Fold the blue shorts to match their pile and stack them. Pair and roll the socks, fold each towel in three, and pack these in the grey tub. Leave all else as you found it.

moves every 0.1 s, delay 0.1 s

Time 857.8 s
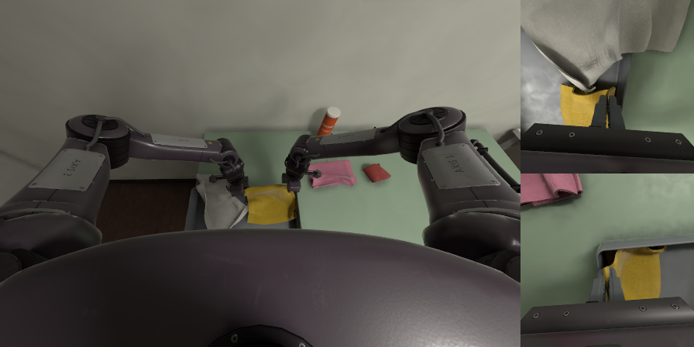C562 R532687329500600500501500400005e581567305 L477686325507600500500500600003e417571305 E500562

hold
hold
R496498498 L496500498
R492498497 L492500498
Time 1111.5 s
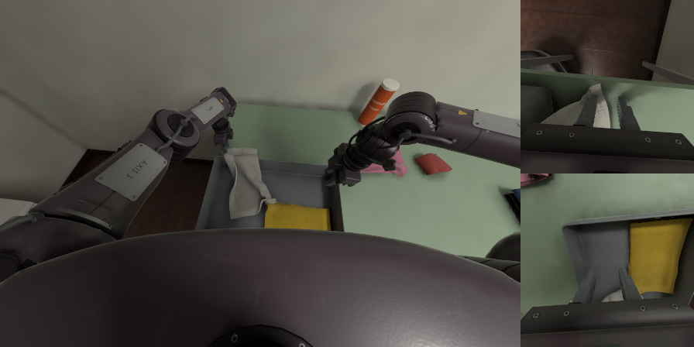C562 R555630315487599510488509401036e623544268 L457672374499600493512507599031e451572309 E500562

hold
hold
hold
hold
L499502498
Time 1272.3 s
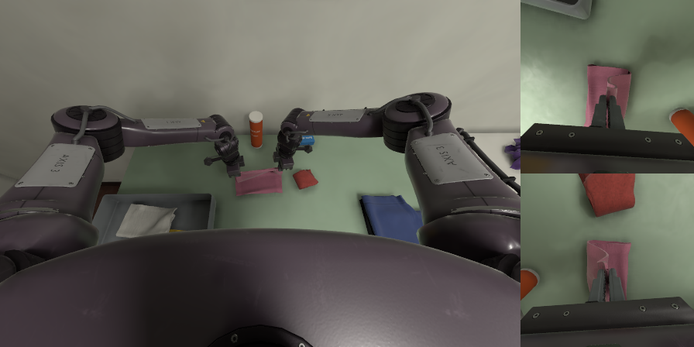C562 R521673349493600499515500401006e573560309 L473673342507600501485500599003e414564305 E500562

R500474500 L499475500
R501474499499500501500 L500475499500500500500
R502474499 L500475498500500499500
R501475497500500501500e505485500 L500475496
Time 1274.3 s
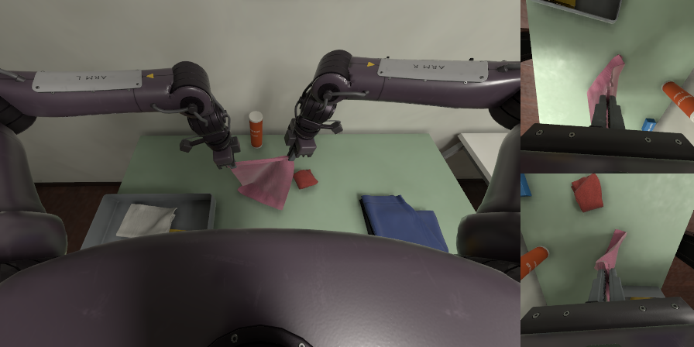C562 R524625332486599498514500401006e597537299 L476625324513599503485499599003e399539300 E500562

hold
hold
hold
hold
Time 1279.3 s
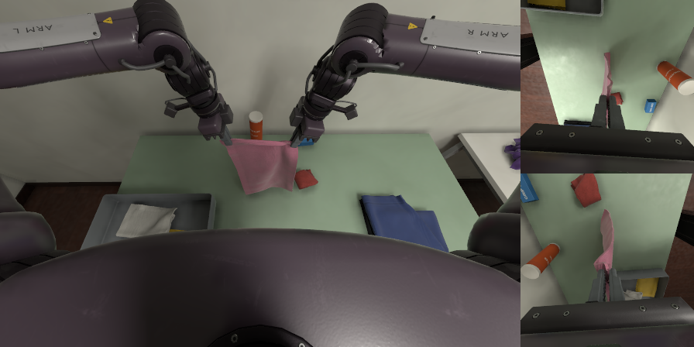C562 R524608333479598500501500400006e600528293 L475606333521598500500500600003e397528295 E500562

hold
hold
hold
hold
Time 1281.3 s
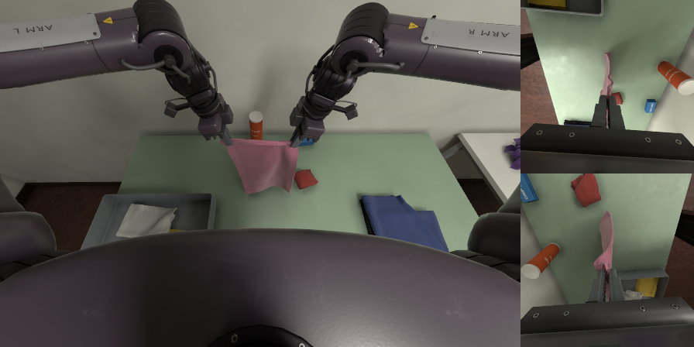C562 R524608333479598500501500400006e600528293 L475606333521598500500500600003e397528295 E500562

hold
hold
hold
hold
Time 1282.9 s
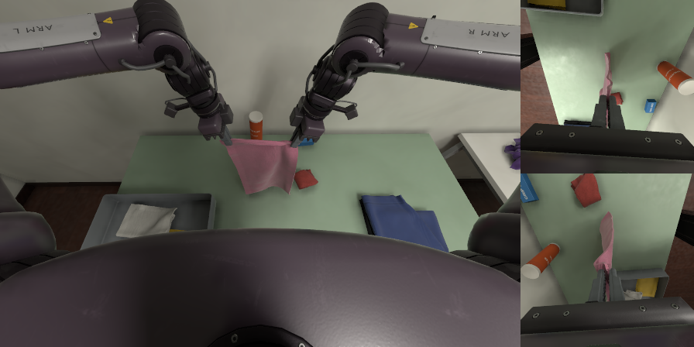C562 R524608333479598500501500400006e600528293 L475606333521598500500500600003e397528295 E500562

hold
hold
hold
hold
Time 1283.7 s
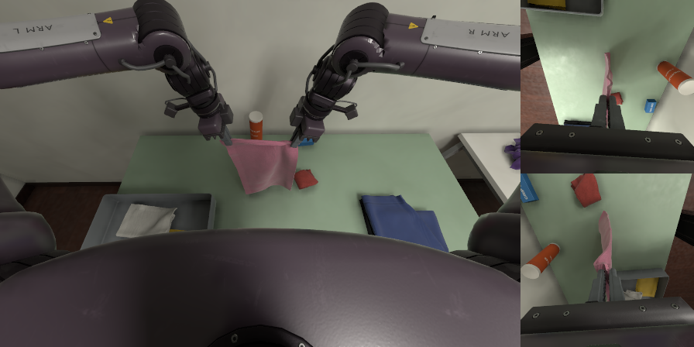C562 R524608333479598500501500400006e600528293 L475606333521598500500500600003e397528295 E500562

hold
R501503498
R500507498500501499500
R500510499 L500499499500500501500
R500512499 L501499499
R500514499500501499500
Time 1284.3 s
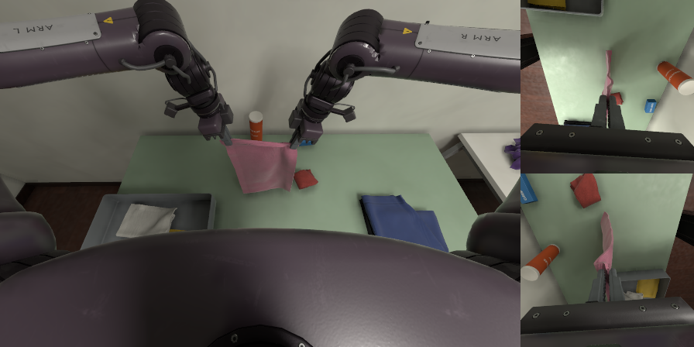C562 R523611333480598500500500400006e600530294 L475606333521598500500500600003e398528295 E500562

R500514498 L501500499500500501500e505494502
R500514498 Le507492502
R500513498 L501499498
R500511499500501499500 L501499498
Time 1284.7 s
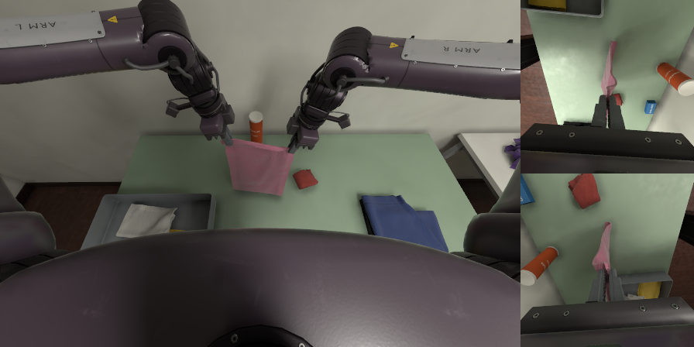C562 R523617333480598500500500400006e599532296 L476606333520598500500500600003e399526295 E500562

R500508499
L500499499500500501500
R501502498
hold
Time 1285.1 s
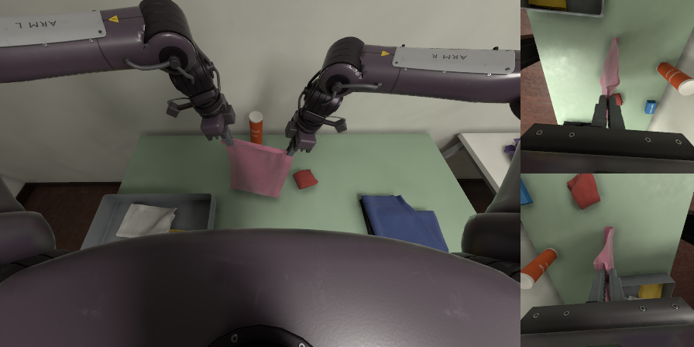C562 R523619333481598500499500400006e599533296 L476606333519598500500500600003e399525296 E500562

hold
L499499499
hold
hold
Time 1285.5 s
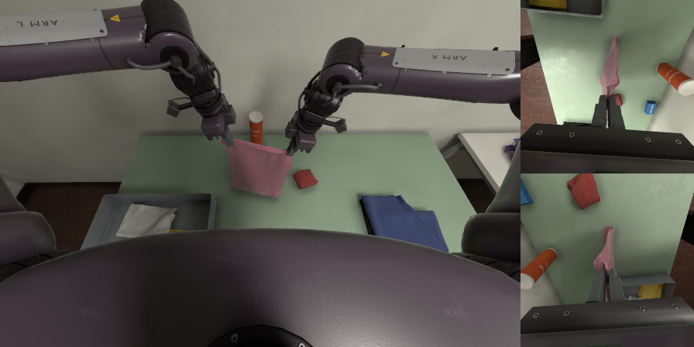C562 R523620333481598500499500400006e598533296 L476606333519598500500500600003e399525296 E500562

hold
hold
hold
hold
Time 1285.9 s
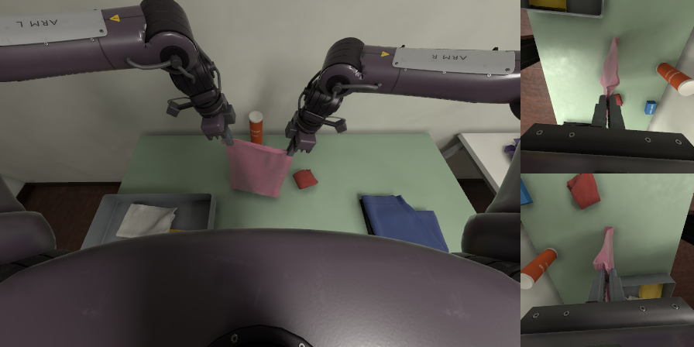C562 R523620333481598500499500400006e598533296 L476606333519598500500500600003e399525296 E500562

hold
hold
hold
hold
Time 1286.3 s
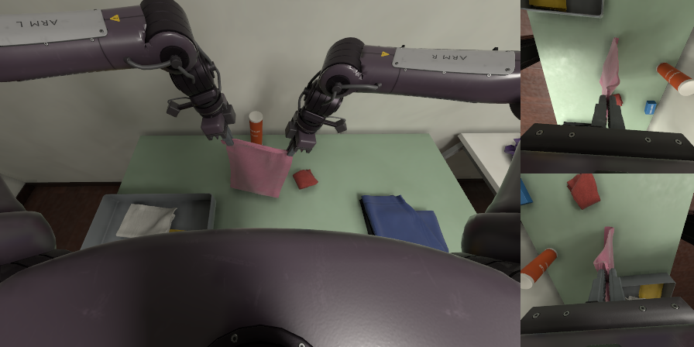C562 R523620333481598500499500400006e598533296 L476606333519598500500500600003e399525296 E500562

hold
hold
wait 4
R502500494 L499501495
R502500489 L499504490e499499499
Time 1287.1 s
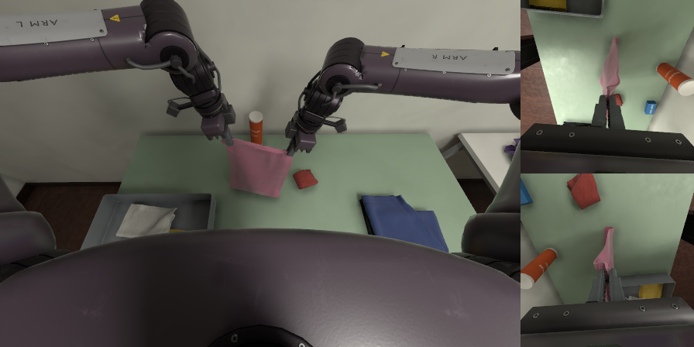C562 R523620332481598500499500400006e599533296 L476606332519598500500500600003e399526295 E500562

R502500484500500499500 L499506484
R502501480 L498507481500501500500
R502501479500500499500 L498508481
R502501480 L499509481499500501500
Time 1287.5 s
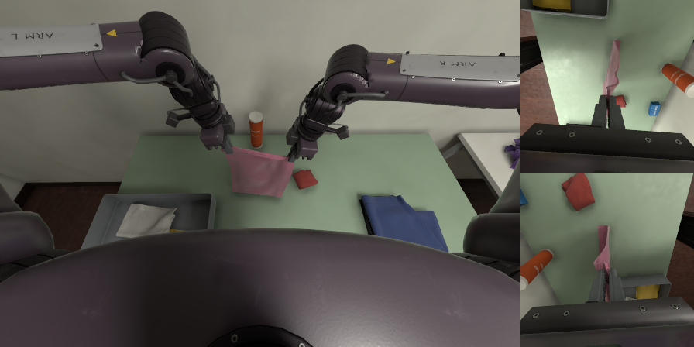C562 R523620325482598500500500400006e601534295 L475610325519598500501500600003e396527294 E500562

R502501482499500498500e501498499 L499510482
R502502482e500497499 L499511482500501501500
R500505482 L499511482500501501500
R500508482500500499500 L499512482500500501500
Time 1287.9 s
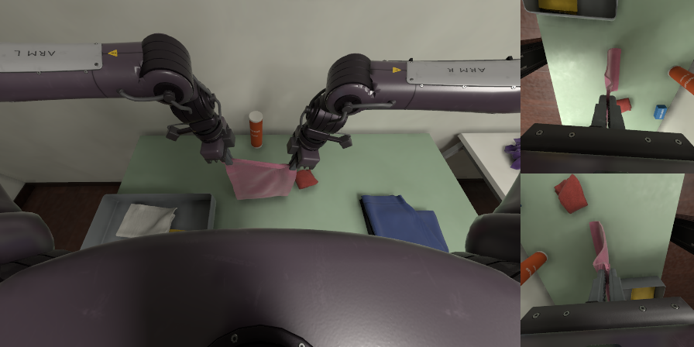C562 R523621318483599500500500400006e602533293 L475614318517598500501500600003e395529294 E500562

R501511482 L500513483500500501500
R501514483500501499500 L500513484500500501500
R501516483500501498500 L500513484500500501500
R500517483 L500514483500500501500e503502503
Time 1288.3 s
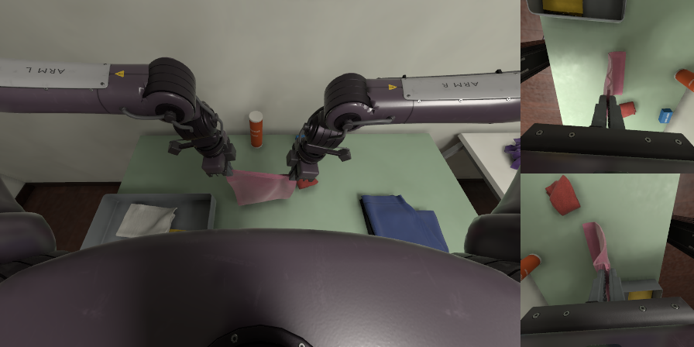C562 R524626311485599500499500400006e602536294 L475620312516599500500500600003e395531295 E500562

R500516483500500499500 L500514483500500501500e504503504
R501516483500500499500 L500513484500500501500
R501515483500500499500 L500514483500501501500
R500514482 L500514483500501501500
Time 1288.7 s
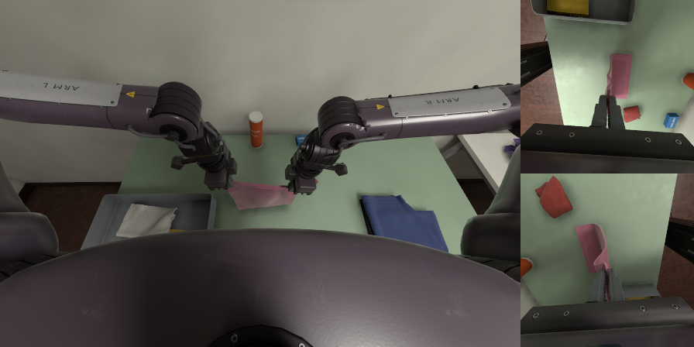C562 R524634305486599500500500400006e602540295 L475626305514599500501500600003e396534296 E500562

R500513482500500499500 L500513483500500501500
R501513483 L499513483
R500513484500500499500 L499513483500500501500
R500513483 L500513483
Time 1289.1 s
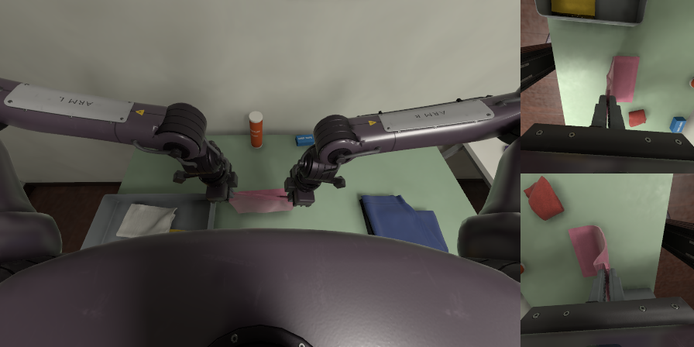C562 R523639298487599500500500400006e601543297 L475632298513599500500500600003e397537298 E500562

R501510486 L500510487
R501507490 L500507490
R501504494500501499500 L500504494
hold
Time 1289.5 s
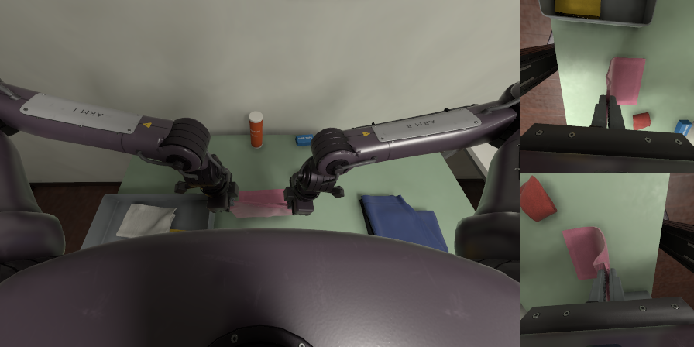C562 R523643294488599500500500400006e600546297 L475635295513599500500500600003e398539299 E500562

R500500498
hold
hold
hold
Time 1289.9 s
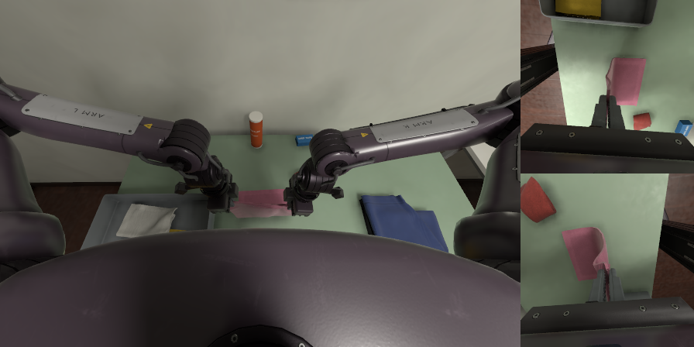C562 R523643294488599500499500400006e600546298 L475635294513599500500500600003e398539299 E500562

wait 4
R501500499
R503501502500498500500e501497499 L503501500500499501500
R505502506500497500500 L505503502500498501500
R507504510499497500500 L507505505500496500500
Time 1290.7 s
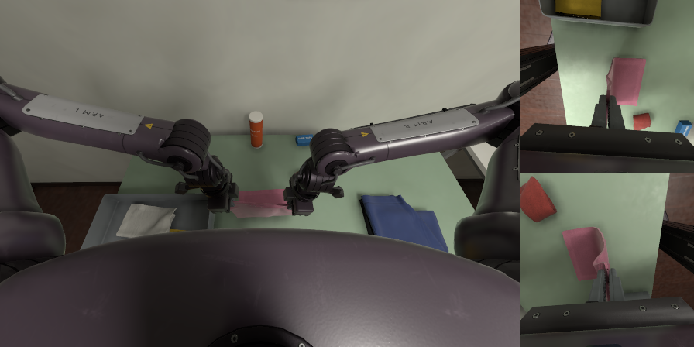C562 R524643295488599500502500400006e601545297 L476636295512599500499500600003e400540300 E500562

R508505514499496500500 L508506507500495500500e511500507
R505506514500497500500 L506507508e510501506
R503507514500498500500 L503508509500499501500
R501508513 L500510509
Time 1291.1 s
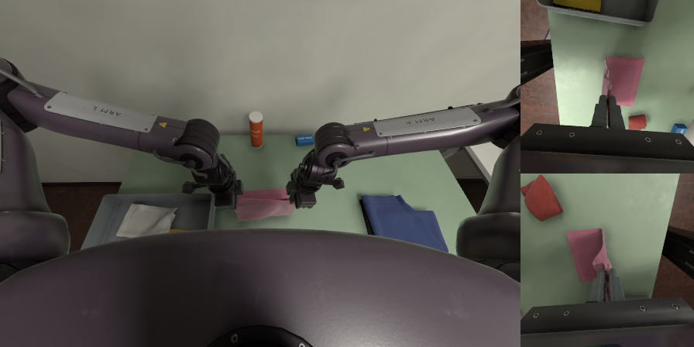C562 R526645301488599498506499400006e601545296 L478639298512599501494500600003e403541302 E500562

R499508513 L499510511
R499510513 L499511511
R500511513500500499500 L500511512
R500511512 L500511513
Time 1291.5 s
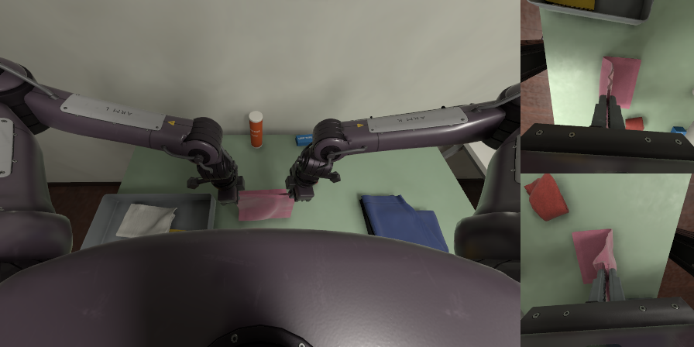C562 R527649308488599498507499400006e599547298 L478643304511599500494500600003e404543303 E500562

R499512512 L499512513
R499512512 L499512513
R499512513501500499500 L498512514500500501500
R499513512e490502507 L498512514
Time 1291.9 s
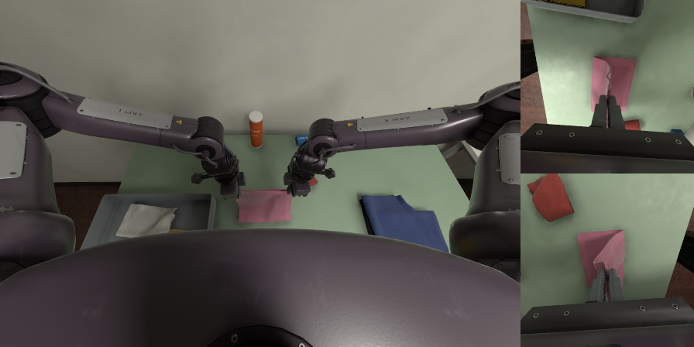C562 R526655314489599498507499400006e596550300 L478649310511599500494500600003e405546304 E500562

R499513512e490505506 L499512514
R500512513e491506505 L499511514
R500511513 L499511513
R500511512 L499511513
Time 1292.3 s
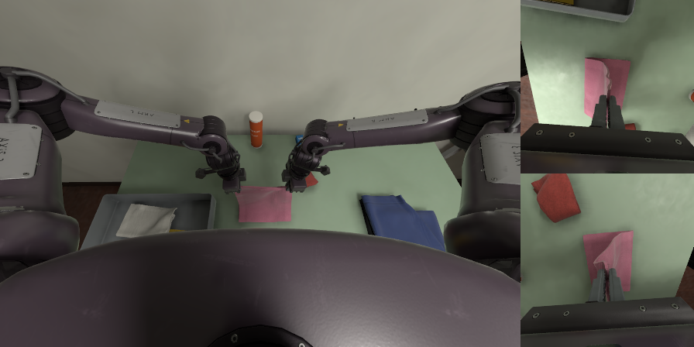C562 R526661320489599499507499400006e593552302 L478654317510599500494501600003e408549305 E500562

R499511512501500499500 L499511513501500501500
R499511513 L498511513
R499511513 L498511513
R499511512501500500500 L499511513501499500500e509503504
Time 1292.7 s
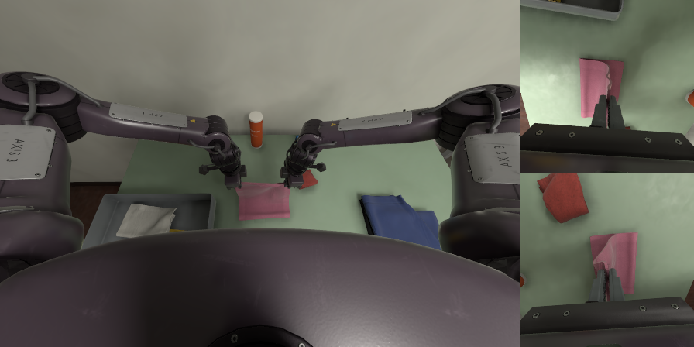C562 R525666326490600499507500400006e589555304 L477660323509600501494500600003e410551306 E500562

R499511513502500500500 L499511513502500501500
R500511513502500500500 L499511513502500501500
R500511512502500499500 L499511512502500500500
R499511512502500499500 L498511512502500500500
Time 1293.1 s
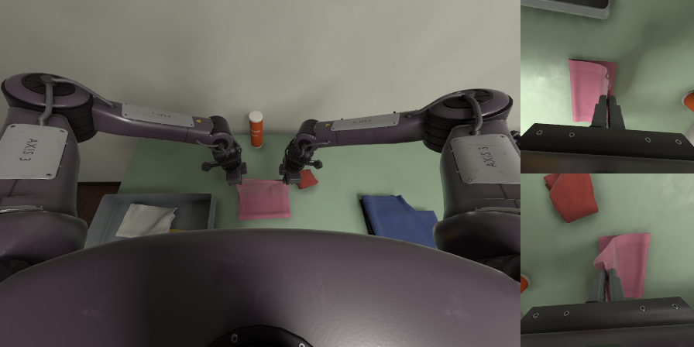C562 R525671332490600501506502400006e585558305 L477665329509600503494498600003e413553307 E500562

R499510512502500500500 L498510513502500501500
R499508510502500500500 L498508510
R500505507 L499505506501500500500
R500502503 L500502502
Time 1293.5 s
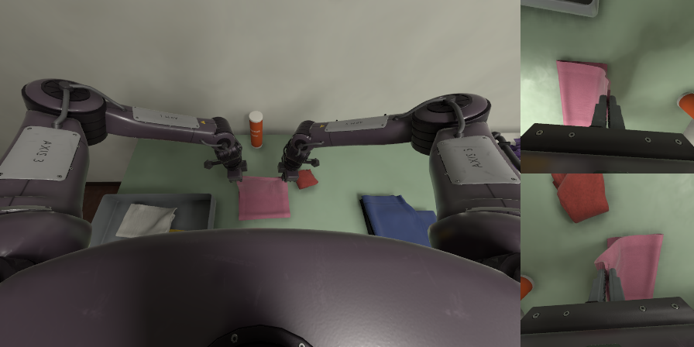C562 R525676337491600504506504400006e583561305 L476669334508600504494496600003e416555308 E500562

R500500499
hold
hold
hold
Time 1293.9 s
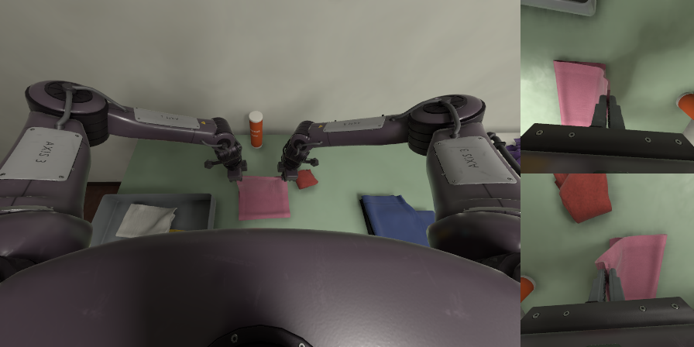C562 R525676338491600504506505400006e583561306 L477670335508600505494496600003e416555308 E500562

hold
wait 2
R499504500 L498503500501499500500
R498509501 L497508501
R498513501501499500500e490508502 L497512501
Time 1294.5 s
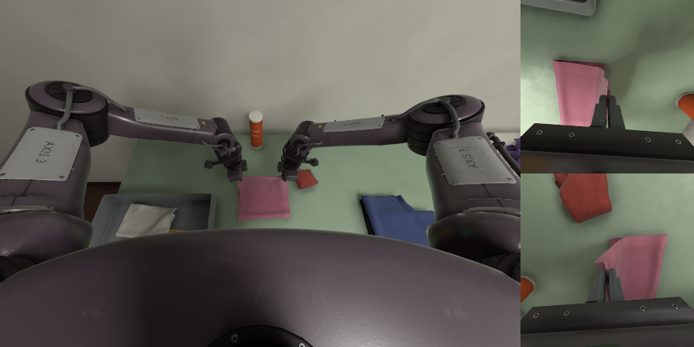C562 R524678338491600504506504400006e581562306 L476671335508599506493495600003e415557308 E500562

R498514500e490507502 L497513500
R499511497 L498511497
R500507495 L500507493
R501503490 L501505487
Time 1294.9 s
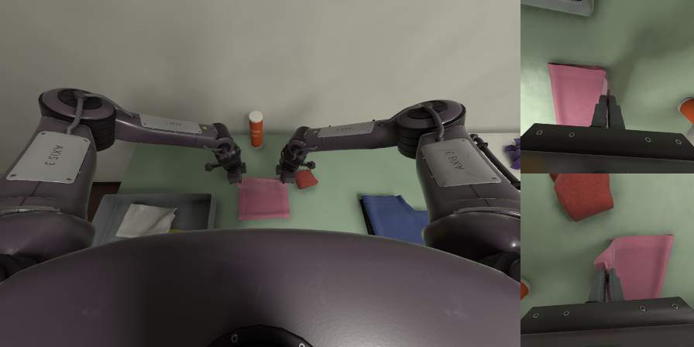C562 R524683338491599504507505400006e579565306 L475676335508600506493495600003e416560307 E500562

R501502485500500500500 L501504482
R502503483499500500500 L501504479
R501503482 L501504479499500500500
R501503484499500500500 L501505481e502503500
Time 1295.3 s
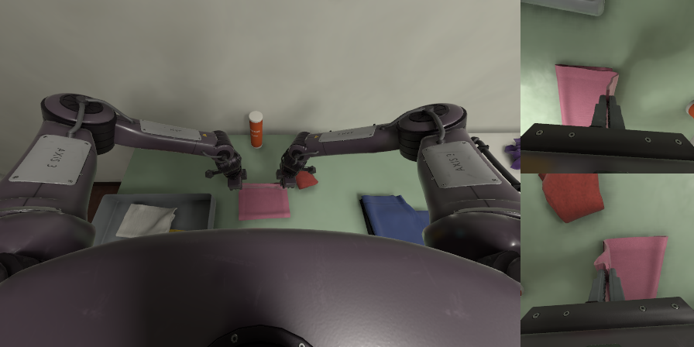C562 R524685332491600504507504400006e581566305 L476678327508600506493495600003e415562307 E500562

R501504486499500499500 L501506483499500500500
R502505487499500499500 L501506483499500501500
R501506486499500499500 L501507483498500501500
R501507487499500499500 L501508484
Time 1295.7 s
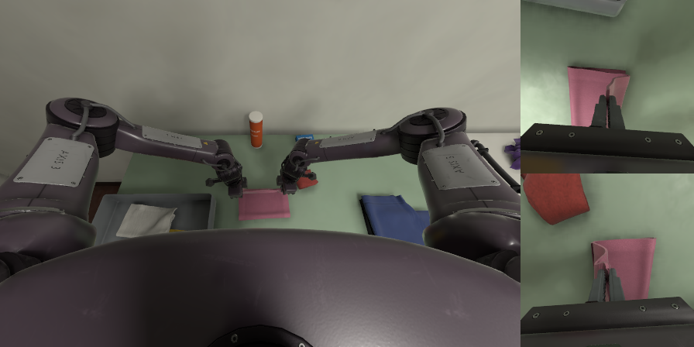C562 R525687326492600502507502400006e582568304 L477682320508600504493497600003e416564306 E500562

R501507488499500499500 L501508485499500501500
R501505490499500499500 L501507488499500501500
R501504493 L501505491
R501502496 L500502496499499500500
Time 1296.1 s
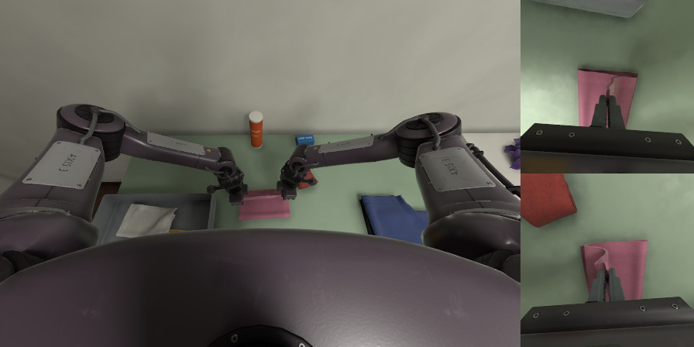C562 R525690322493600500507501400006e582570304 L477685315507600502494499600003e416567306 E500562

hold
L499499499500500500500
hold
hold
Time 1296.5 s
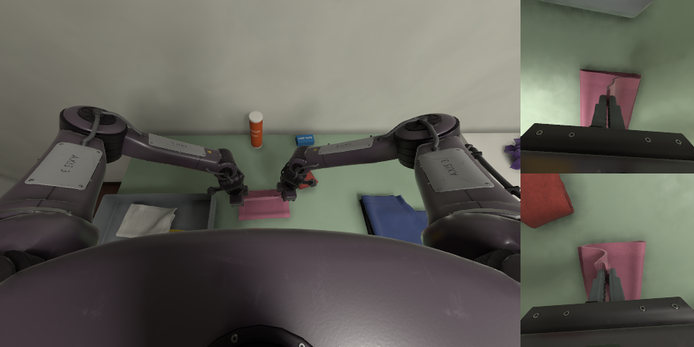C562 R525691321493600500507501400006e582570304 L477685314507600501493499600003e416567306 E500562

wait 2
R500501496 L500502496
R500502492 L500504493
R501504489501500500500e499502500 L500506490501500500500
R501505487502500500500 L501508487502500501500
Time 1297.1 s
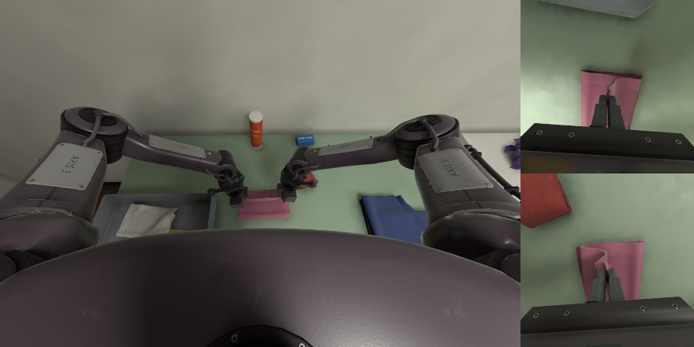C562 R525691319493600501507501400006e582570303 L477687312507600501493499600003e416568305 E500562

R500506487502500499500 L500509487502500501500e498514495
R500506487502501499500e502510495 L500509488502501501500e497514494
R500506488503500500500e505511493 L500510489503501500500e500511496
R501507489503500500500e504510494 L501510490503500500500
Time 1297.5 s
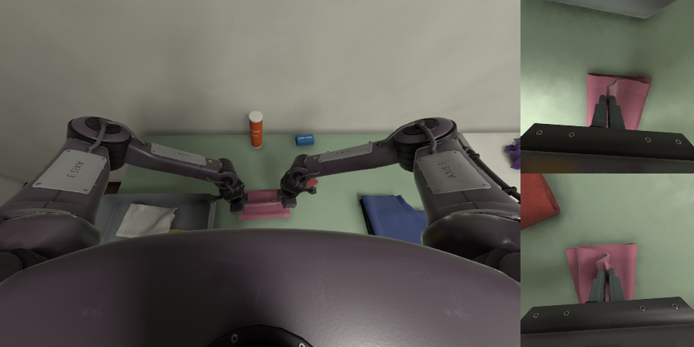C562 R525694314494600503506504400006e584574302 L477691307505600504494496600003e416573304 E500562

R501508490503500500500e502509495 L501510490503500501500
R501507491504500499500 L501511491504500501500e501513495
R501508491504500499500 L500512491504500501500e497517491
R499508491504500500500 L499512491504500501500e499515492
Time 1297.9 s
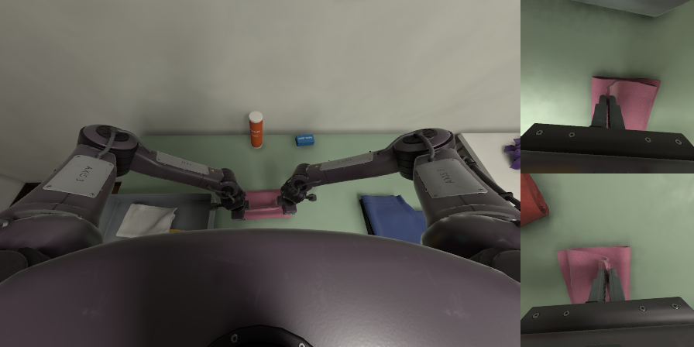C562 R526698310495600508506509401006e584577300 L477696304504599509494491599003e416579301 E500562

R500508492505500500500 L500512493505500501500
R501509493505500500500e503512493 L500512493505500501500
R501507495504500500500e504512492 L500509495504500501500
R501505496503500500500e503509493 L500507496503500501500
